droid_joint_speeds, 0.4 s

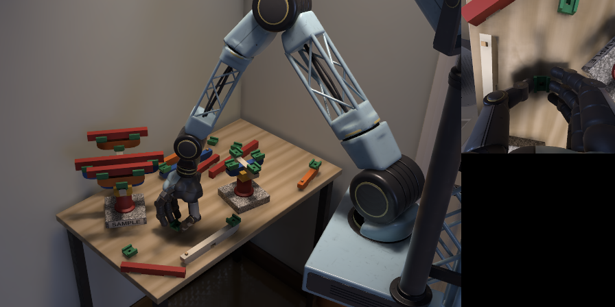R joints 19 39 21 121 -21 17 29, 635 21 53, 10 12 -99, 97 -22 7, 27, tips 0 -19 177, 30 32 178, 0 32 179, -30 32 178. Torso joints 469. Camera -102 1186 1226, 36 -74 -56, -89 -45 1

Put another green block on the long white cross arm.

[0.28, 0.00, 0.43, 0.02, -0.25, 0.28, -0.78, 0.92, 0.000, 0.000, 0.000, 0.000, 0.000, 0.000, 0.000, 0.000, 0.000, 0.000, 0.000, 0.000, 0.000]
